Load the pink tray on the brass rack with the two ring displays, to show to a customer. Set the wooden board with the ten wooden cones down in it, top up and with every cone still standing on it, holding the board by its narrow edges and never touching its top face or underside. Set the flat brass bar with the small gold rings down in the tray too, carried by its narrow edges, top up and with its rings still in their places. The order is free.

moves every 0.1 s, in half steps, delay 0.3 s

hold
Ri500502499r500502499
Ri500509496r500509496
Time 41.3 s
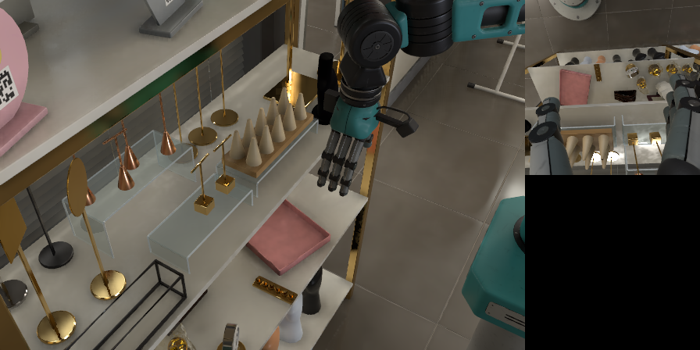C542 R539642416500600500445500416106t500436622i519562623m500562623r481562623

Ri500512494r500512494
Ri500519488r500519488
Ri500515490r500515490
Ri500511492r500511492
Ri500506495r500506495
hold
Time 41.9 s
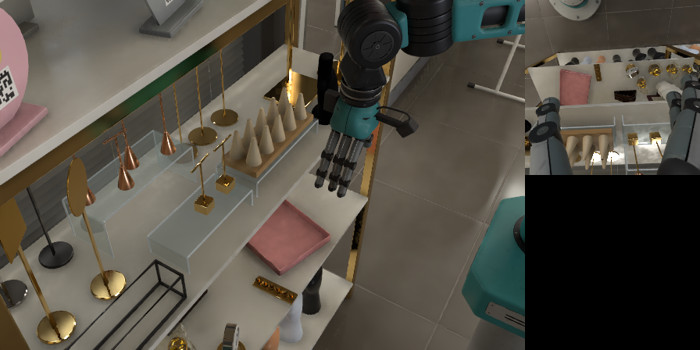C542 R539642416500600500445500416106t500436622i519574618m500562623r481574618

Ri500502498r500502498
R501508504t500504500m500496500
R500520512502502502500t500507500m500493500
R500540524504504503500t500510500m500490500
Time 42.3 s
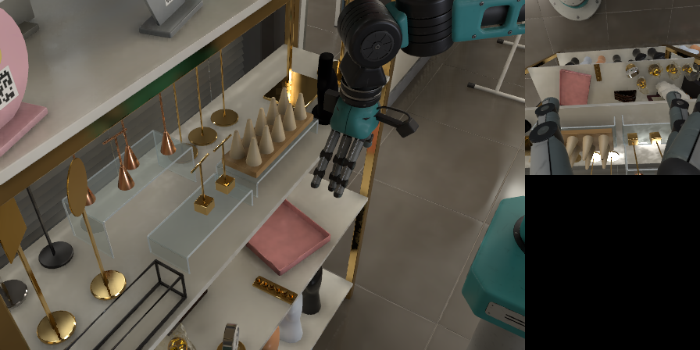C542 R539642416500600500445500416106t500436622i519585610m500562623r481585610

R502564537504506503500t500511500m500490500
R502584549505508505500t500510499m500490499
R504598558507508507500t500508499m500489498
R504606562507508509500t500506499m500489494
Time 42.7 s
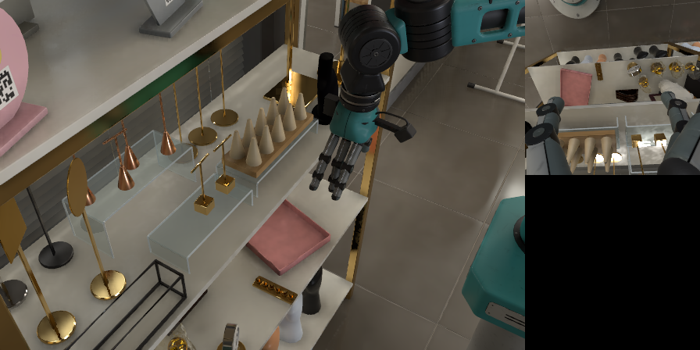C542 R539647419499600501444501417098t500442622i519586608m500555624r481586608

R503606563507510509500t500506499m500489491
R503608563507510507500t500506497m500490488
R503610563507510507500t500508494m500496494
R503608563509510510500t500508491m500496494
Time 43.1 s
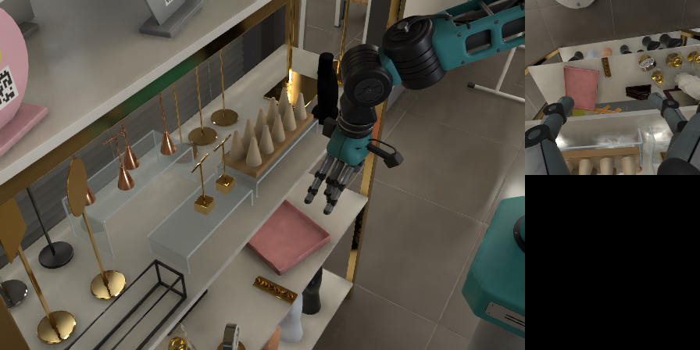C542 R539668431495600506439501421074t500452622i519586608m500541622r481586608

R505606564509510510500t500507492
R505606564507510509500
R503608563507510509500t500502496
R502608561507508509500t500502497
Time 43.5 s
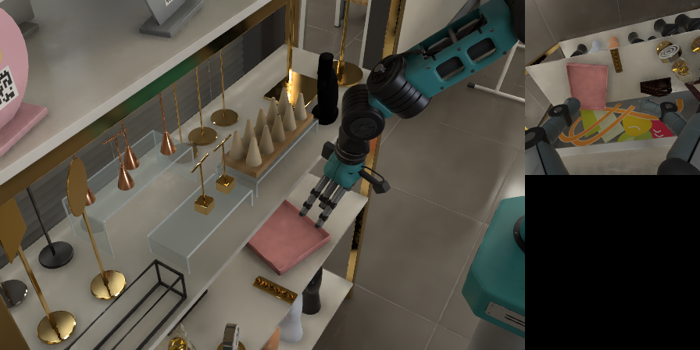C542 R540692446489599512433502426056t500461617i519586608m500532612r481586608

R504606562505508509500t500503496
R503606563505510509500t500502502i500499501m500495499r500499501
R503606563507510509500t500499501i500501500m500501500r500501500
R503608565507510509500t500500499
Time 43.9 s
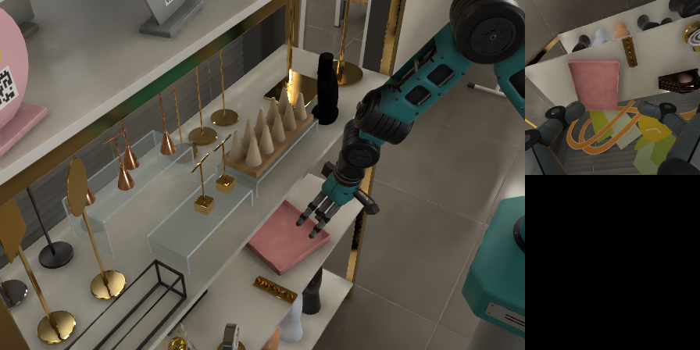C542 R541717460484597518427501431049t500466610i519586608m500530609r481586608

R503606565506508511500t500501498
R501606565504508511500
R501608565505510509500
R499604567505510509500
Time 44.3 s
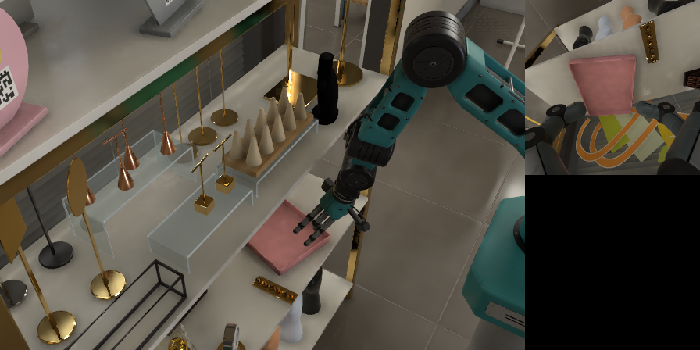C542 R542741474480595523422499437047t500467610i519587608m500529609r481587608

R496602570503508509500
R495592566501508506500
R492576559499506504500
R490556547498504502500
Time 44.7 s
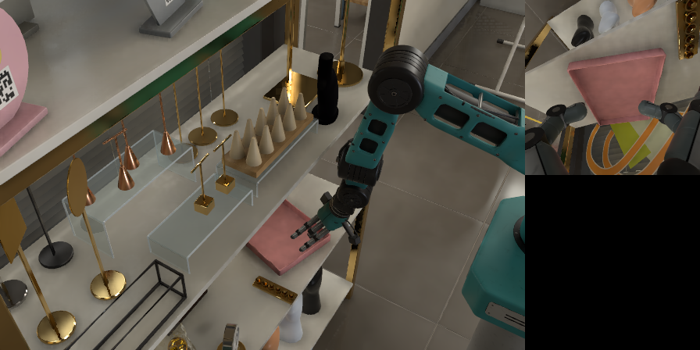C542 R542764489475593528418495443048t500468608i519585610m500531609r481585610

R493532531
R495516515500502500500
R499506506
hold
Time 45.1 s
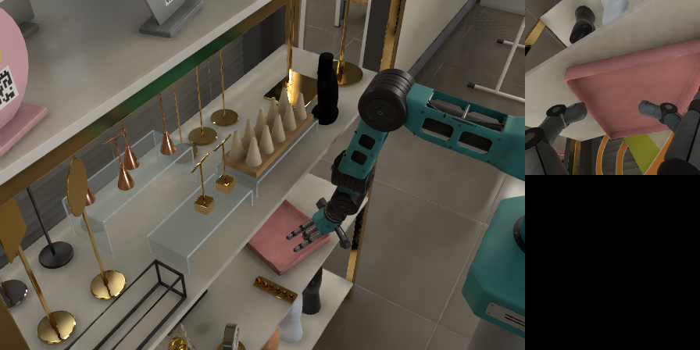C542 R540781502474592528416492447048t500468608i519585610m500531609r481585610

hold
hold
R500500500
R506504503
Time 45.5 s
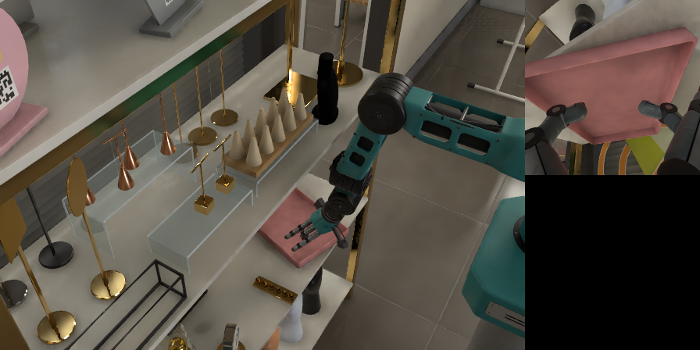C542 R540784504474592529415492447048t500468608i519585610m500531609r481585610

R513510506498500500500
R523516510496502497500
R528524515497502495500
R528532517497502495500
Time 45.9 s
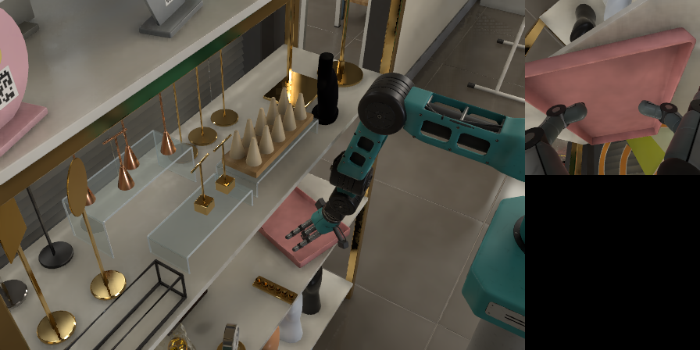C542 R541784505474592528415492447048t500468608i519585610m500531609r481585610

R526536515
R519532509498502498500
R512526502
R512518492
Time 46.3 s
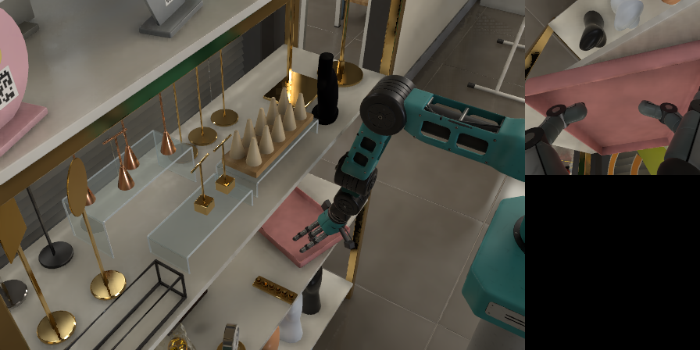C542 R547790508477594526414493449048t500468608i519585610m500531609r481585610

R515510484
R518506477
R523502472
R525500470
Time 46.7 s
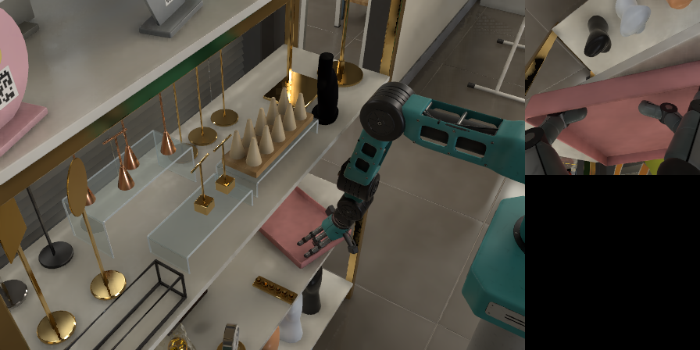C542 R550795508478594526414494449047t500468608i519585610m500531609r481585610

R525500470
R526502468i500502498
R526502468t500500499
R526500468
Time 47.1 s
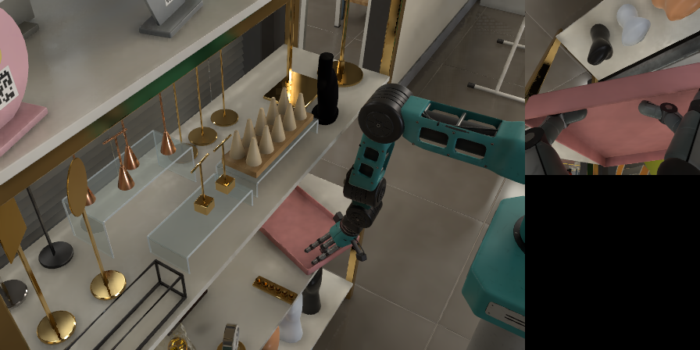C542 R555795501478594526414494449047t500468608i519585609m500531609r481585610

R525500470i500502498
R526500468
R526500468i500503497
R525502470
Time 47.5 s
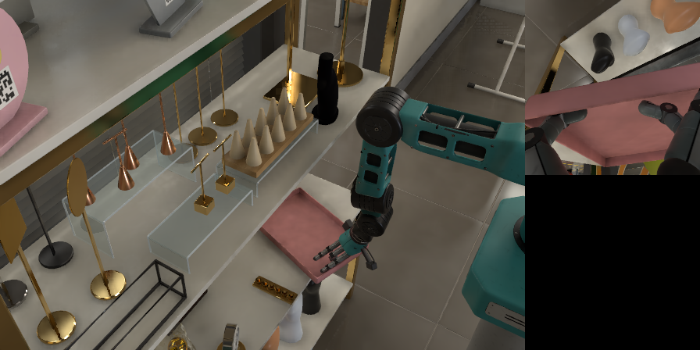C542 R561795494478594526414494449047t500468607i519585609m500531609r481585610

R525502470
R522500475t500500501i500503497
R515500482
R508500487
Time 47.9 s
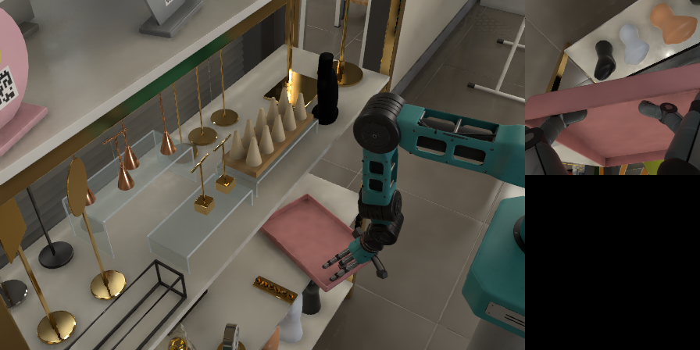C542 R566795487478594526414494449047t500468607i519586609m500531609r481585610

R503498494i500502498
R500490502
R497480504i500500499
R492468499500498500500i500499500
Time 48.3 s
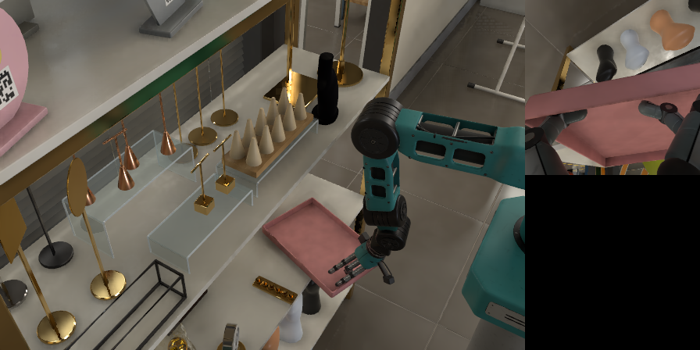C542 R569795484478594526414494449047t500468608i519587608m500531609r481585610

R483460491500494500500
R463462479500488502500i500502498
R438468469501482504500
R412480458503474507500i500503497
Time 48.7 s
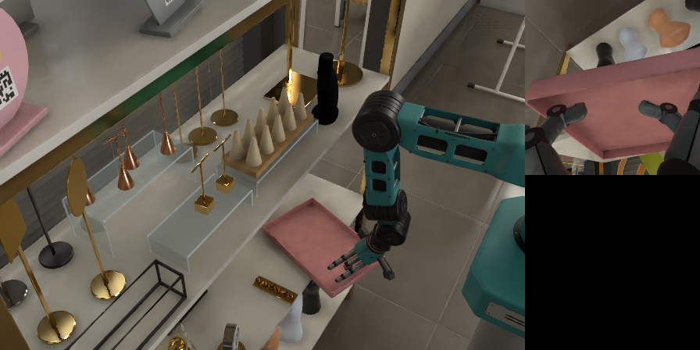C542 R568790484477594526415494448047t500468608i519585610m500531609r481585610

R393490449503470507500i500503497
R386496446505468507500
R386498446505466509500
R397498450505470509500
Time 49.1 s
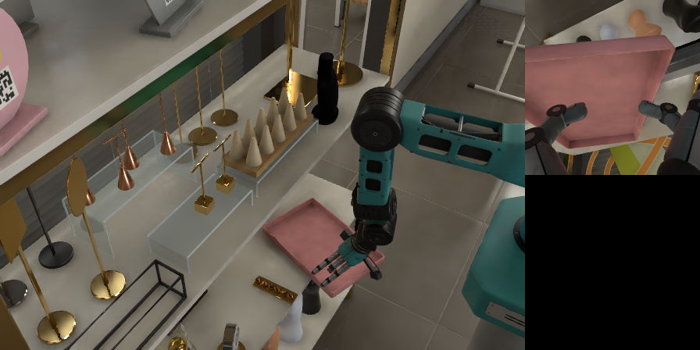C542 R552784476470593523424492435047t500468608i519584610m500531609r481585610

R414500459505476507500
R438500471503482505500
R460500483501488504500
R481500493
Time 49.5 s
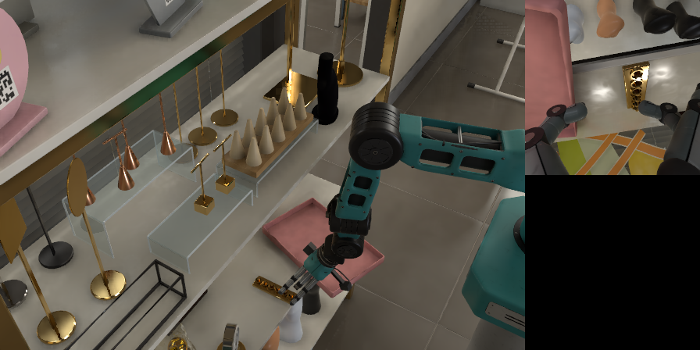C542 R528784465460590518442491419047t500468608i519584610m500531609r481585610

hold
hold
hold
R495506503
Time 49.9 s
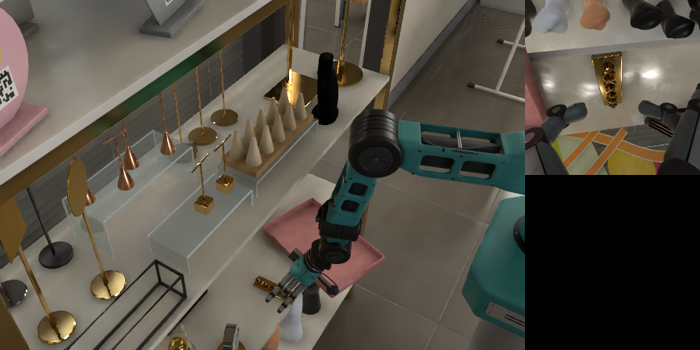C542 R520784461457589516448491415047t500468608i519584610m500531609r481585610

R489514506
R482528509
R476536512
R476538512
R480534511
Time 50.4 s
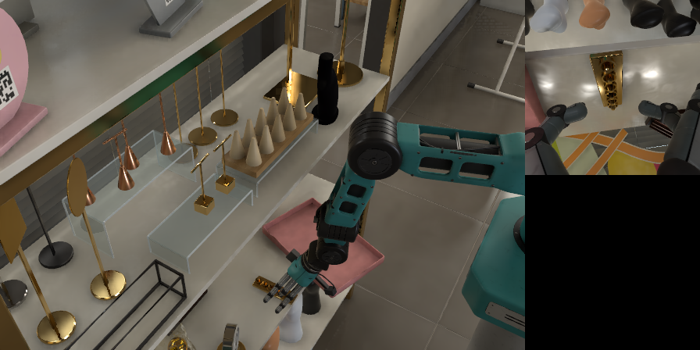C542 R518786462457589516448491415047t500468608i519584610m500531609r481585610

R485530507
R491524505
R493516503
R496512501
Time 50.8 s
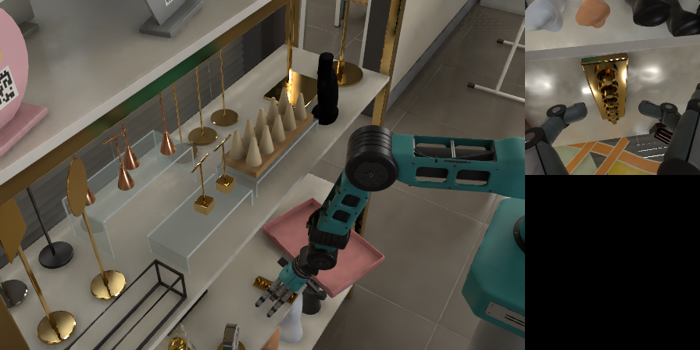C542 R514794465457589516448491415047t500468608i519584610m500531609r481585610

hold
hold
Rt500503500i500502498m500498500r500501499
Rt500507500m500495500
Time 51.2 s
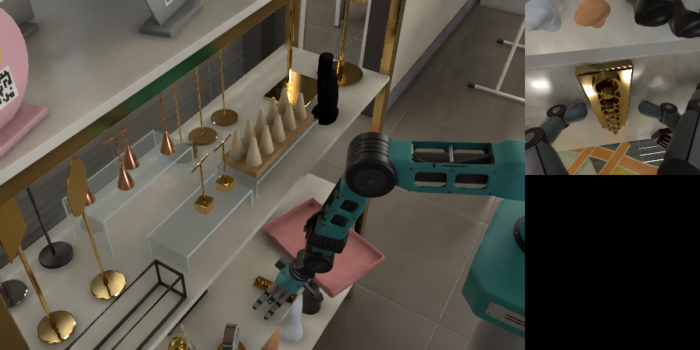C542 R512797465457589517448491415047t500469607i519584610m500531609r481585610

hold
Rm500495500
Rm500495500
Rt500498500m500495500
Rm500495500
Rm500495500
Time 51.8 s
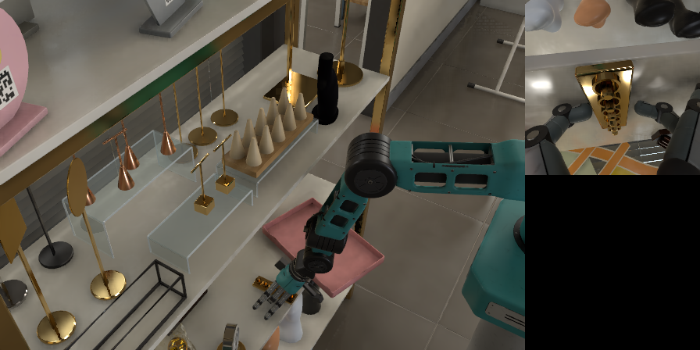C542 R512797465457589517448491415037t500474607i519583611m500526609r481585610

R500502500m500498500
Rt500503500i500502498m500495498r500501499
Ri500501499r500499500
Rt500505500m500494498
Ri500501500
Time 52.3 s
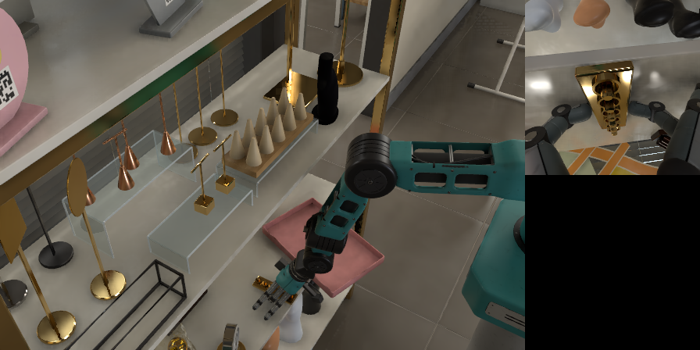C542 R512797465457589516448491415033t500473607i519583611m500521609r481585610

Rr500501499
hold
Rt500504499i500498501m500493498
R500500500t500505499i500496503m500492498r500502498
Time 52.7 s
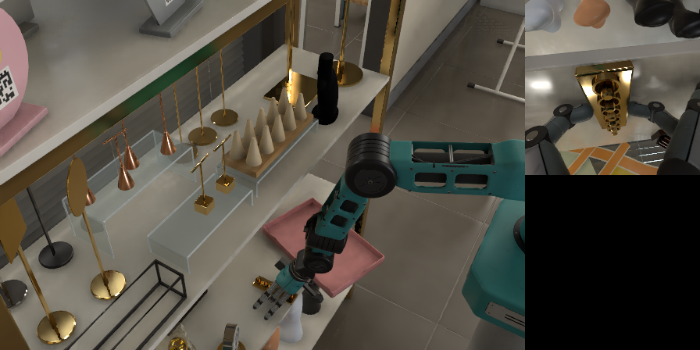C542 R512797465457589516448491415031t500474607i519583611m500520609r481581613

R500498500t500506498m500491497
R502490502t500507498i500496503m500490496r500502499
R505480507t500508497i500496503m500489495r500502499
R508472522498506502500i500495503m500488495r500501499
R514468539495510503500t500509497i500494504m500487494r500498502
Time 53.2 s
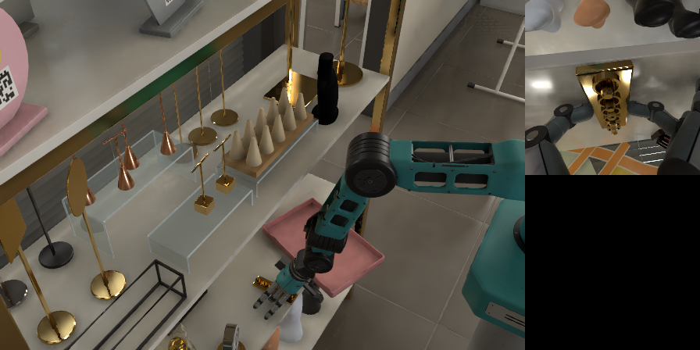C542 R512797465457589516448491415030t500475608i519580613m500520609r481579615

R520470558493516505500i500494503m500486494r500497502
R524474573491520507500t500509496i500494503r500497502
R524478585490520509500t500510495i500494503m500485492
R525486590490520509500t500511495m500484492r500496502
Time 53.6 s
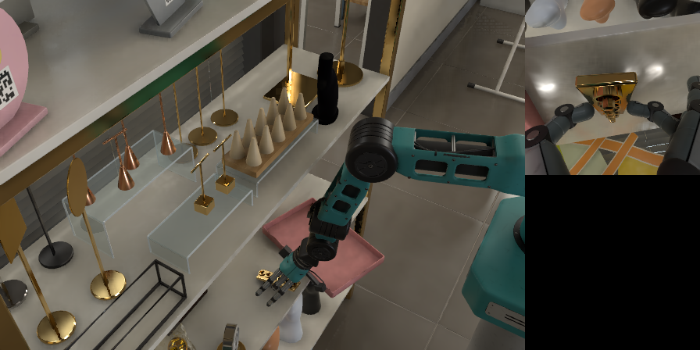C542 R515791472456588517444488418029t500475608i519575617m500520609r481578615

R529494590490522509500t500512495m500482491
R527498590492522509500t500513494m500482490r500497502
R523502579493518507500i500501500m500481490r500497502
R519500568495514505500t500514493m500480489
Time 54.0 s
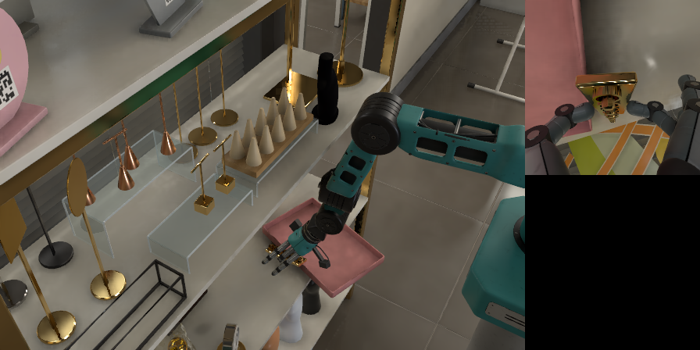C542 R521787490454587517433478429029t500475608i519569620m500520610r481574618

R512498547497510504500i500502499r500499500
R505498529497506504500t500515492m500479488
R504498515m500478487
Rt500516492r500499500
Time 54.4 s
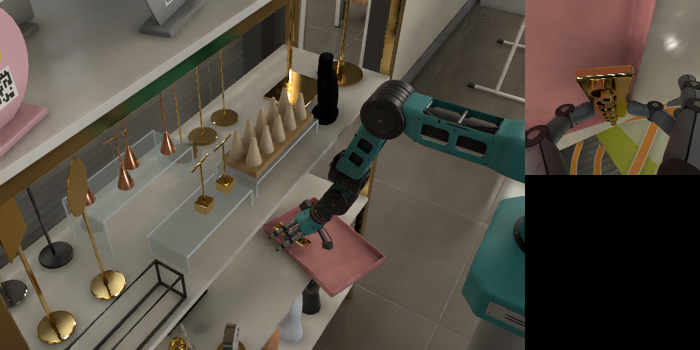C542 R526787507452585520425472440029t500475608i519569620m500520610r481571619

Rt500516491i500499500m500477486r500498501
hold
Rt500517490i500498501m500476485r500498501
R498500500504502503500
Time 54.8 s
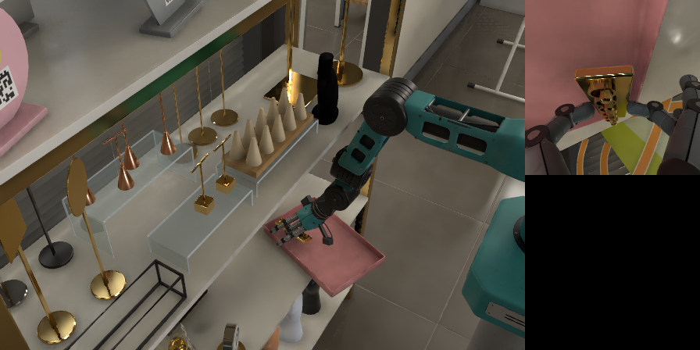C542 R526787510451585520425470441029t500475609i519570619m500520610r481570619

R498500500507504505500t500518490i500498501m500474484r500498501
R500504498511506508500
R498506498514508511500t500519488i500498501m500473482r500498501
R498514500512506510500
R500522500507502505500
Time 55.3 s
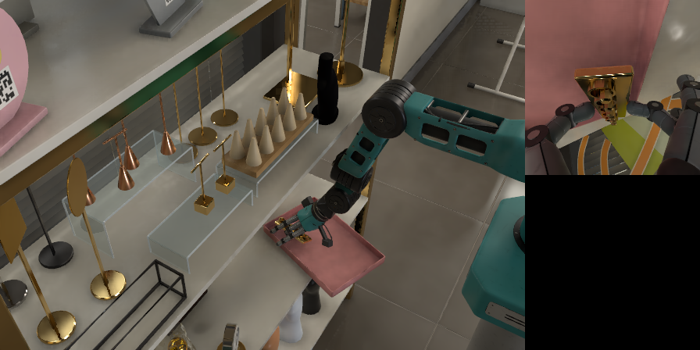C542 R526787510449583524424470442029t500475609i519568620m500519610r481568620

R500524500i500499501r500498501
R500522500
R500516500
R500510500
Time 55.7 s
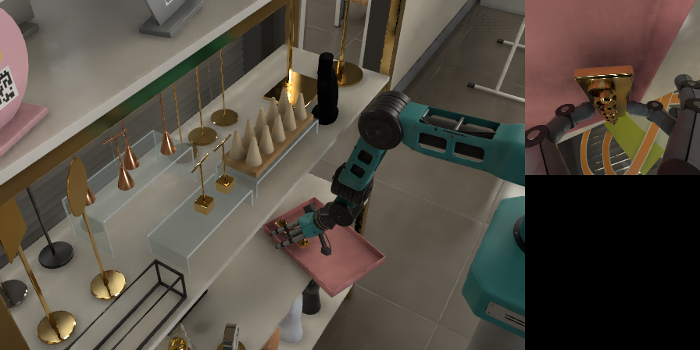C542 R526791509446578531424470442029t500476609i519566621m500519610r481567621

hold
R502504500t500515492m500478488
Rt500505498m500492497
Rt500499500m500499500
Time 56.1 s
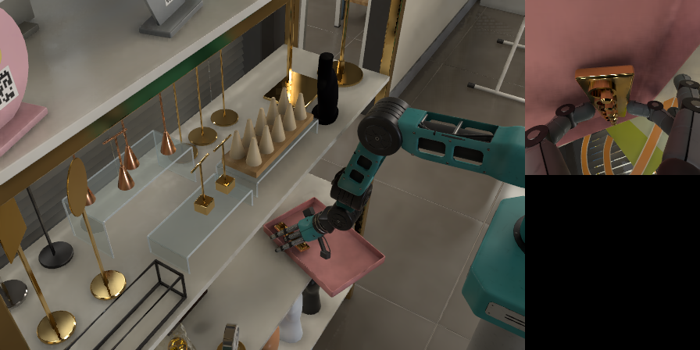C542 R526794509446578531424470442029t500476609i519566622m500520610r481566622

Rm500500499
Rt500498500m500501499
R500500500
Rt500497500i500509495m500505500r500509496
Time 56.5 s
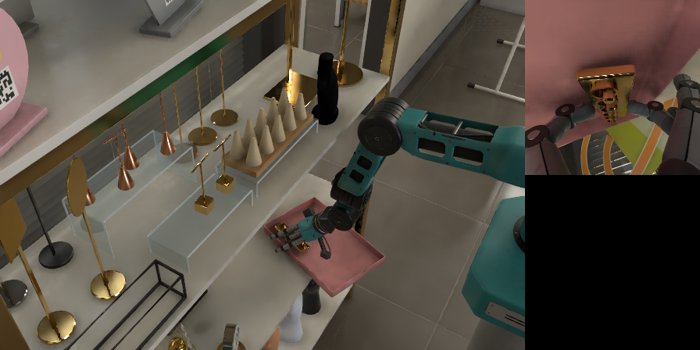C542 R526794510446578531424471442029t500476608i519566622m500520611r481566622

Rt500495500i500513493m500507500r500512494
Rt500492501i500514492m500509500r500514491
Rt500495500i500511492m500507499r500511492
Rr500509493
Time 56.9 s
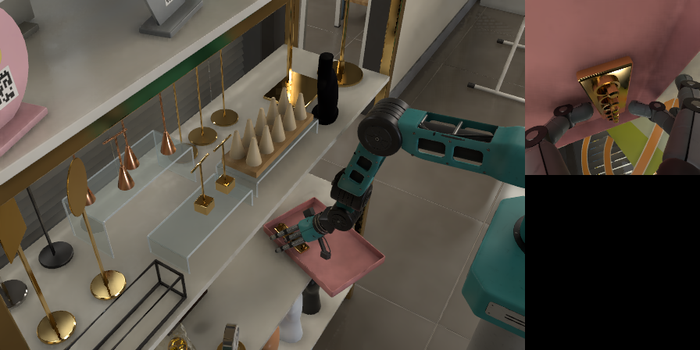C542 R526794509446578531424470442034t500474608i519569620m500522610r481570620

Rr500506495
Rr500503497
hold
Rr500503497
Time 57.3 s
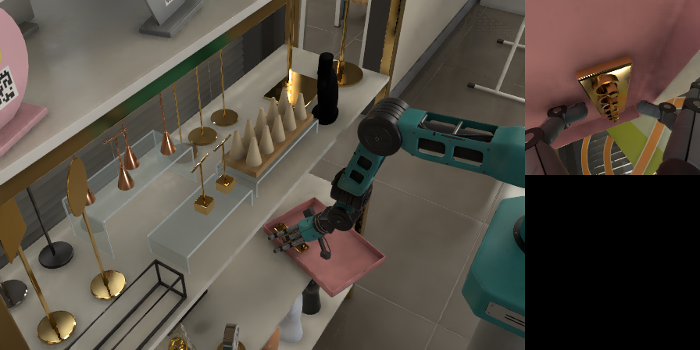C542 R526794509446578531424470442046t500469608i519580614m500530609r481584611

Rr500503497
Rt500499500
hold
R502498498
R504494499
R507484497
R512472492500502502500t500498502m500502502
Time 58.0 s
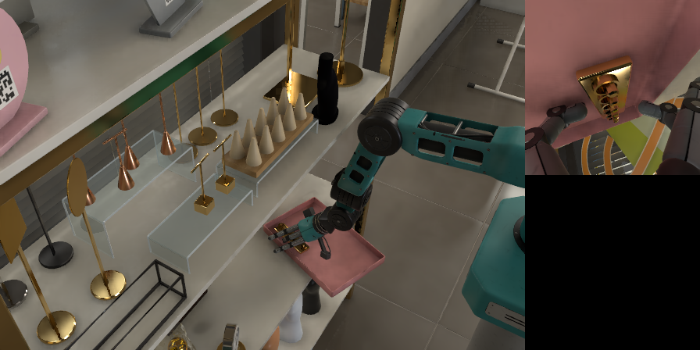C542 R526794509446578531424471442047t500468608i519580614m500531609r481583611

R519458485t500495507m500506507
R526444476496504501500t500491510m500509510
R537432462491508503500t500490512m500509512
R547424449489510502500t500488508m500510508
